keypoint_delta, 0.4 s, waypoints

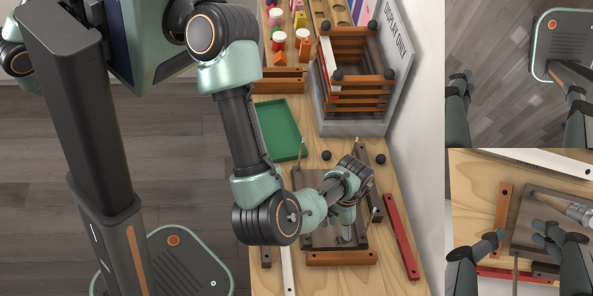R 288 1146 683, -1 100 0, -31 0 95, 36, tips 0 -27 145, 12 26 147, -12 26 147. L -407 1337 1058, 0 100 0, 66 0 -75, 126, tips 0 75 145, 12 -74 147, -12 -74 147. Base. Camera 2044, 1 77 64, 100 -1 0

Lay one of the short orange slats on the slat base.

R505510462485501493515501507t500499500i500500500m500500500 L500500500 B500500500
